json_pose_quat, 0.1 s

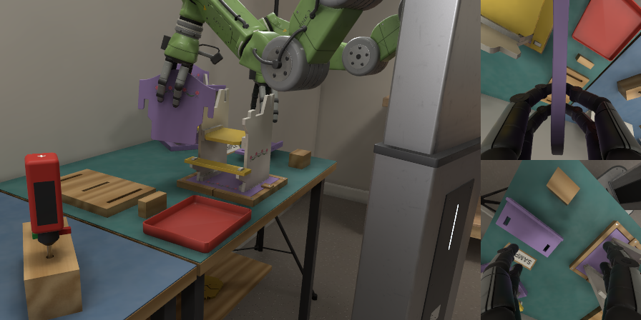R 462 -136 946, 0 3 -100, -83 56 2, 126, tips 19 -74 147, 18 74 147, -18 74 147, -18 -74 147. L 404 251 1028, 19 19 -96, -70 71 0, 2, tips 18 8 146, 18 -10 146, -18 -10 146, -18 8 146. Base. Camera -410 803 1179, 69 -67 -29, -69 -73 5
{"right": {"position": [0.462, -0.136, 0.946], "rotation": [0.007, -0.471, 0.882, 0.014], "gripper": 0.126, "thumb": [0.019, -0.074, 0.147], "index": [0.018, 0.074, 0.147], "middle": [-0.018, 0.074, 0.147], "ring": [-0.018, -0.074, 0.147]}, "left": {"position": [0.404, 0.251, 1.028], "rotation": [0.126, -0.377, 0.916, 0.054], "gripper": 0.002, "thumb": [0.018, 0.008, 0.146], "index": [0.018, -0.010, 0.146], "middle": [-0.018, -0.010, 0.146], "ring": [-0.018, 0.008, 0.146]}, "base": [0.000, 0.000, 0.000]}

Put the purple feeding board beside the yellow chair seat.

{"right": {"position": [0.471, -0.148, 0.936], "rotation": [0.025, -0.540, 0.841, 0.013], "middle": [-0.018, 0.073, 0.147]}, "left": {"position": [0.386, 0.222, 1.051], "rotation": [0.119, -0.296, 0.946, 0.063], "gripper": 0.000, "thumb": [0.018, -0.019, 0.128], "index": [0.018, 0.031, 0.116], "middle": [-0.018, 0.030, 0.117], "ring": [-0.018, -0.032, 0.116]}}
